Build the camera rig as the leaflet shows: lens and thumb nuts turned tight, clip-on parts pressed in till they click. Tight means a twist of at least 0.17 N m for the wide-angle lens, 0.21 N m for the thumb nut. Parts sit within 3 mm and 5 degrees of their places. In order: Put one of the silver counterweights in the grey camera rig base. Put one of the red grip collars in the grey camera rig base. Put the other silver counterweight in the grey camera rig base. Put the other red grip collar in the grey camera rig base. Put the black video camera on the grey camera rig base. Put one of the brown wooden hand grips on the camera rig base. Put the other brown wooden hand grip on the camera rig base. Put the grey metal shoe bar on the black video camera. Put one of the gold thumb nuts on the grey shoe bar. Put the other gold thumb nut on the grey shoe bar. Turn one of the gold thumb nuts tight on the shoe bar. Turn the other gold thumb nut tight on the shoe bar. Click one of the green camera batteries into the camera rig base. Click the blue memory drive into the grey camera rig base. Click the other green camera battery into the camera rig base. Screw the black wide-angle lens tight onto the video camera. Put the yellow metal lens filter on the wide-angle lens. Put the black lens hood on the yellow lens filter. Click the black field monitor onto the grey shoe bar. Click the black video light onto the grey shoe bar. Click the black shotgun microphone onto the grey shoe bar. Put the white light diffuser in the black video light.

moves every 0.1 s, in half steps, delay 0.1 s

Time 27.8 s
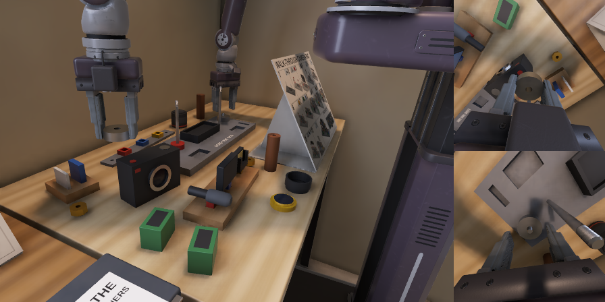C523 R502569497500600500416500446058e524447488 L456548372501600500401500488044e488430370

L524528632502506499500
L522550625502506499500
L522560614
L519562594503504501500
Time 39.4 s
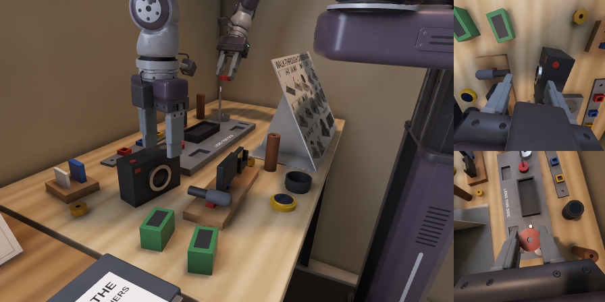C523 R501539485476584452411501545034e545433492 L474556372500600499421501562058e489430372

R490516480
R496516490
R501512497
R500512500
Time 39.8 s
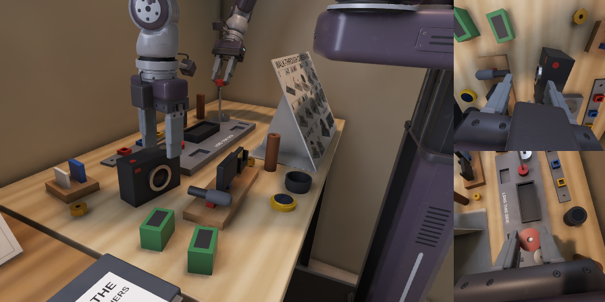C523 R498542480477585453411501545034e542435490 L474556371500600499421501562058e489430372

R502516499
R502518499
R503520501
R503520501
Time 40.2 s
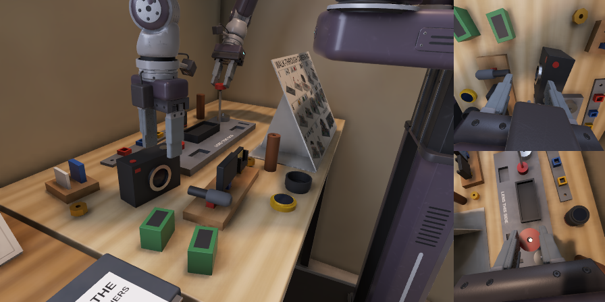C523 R498545480476585453411501545034e541437490 L474556372500600499421501562058e489430372

R501516502
R500510500
R502504499
hold
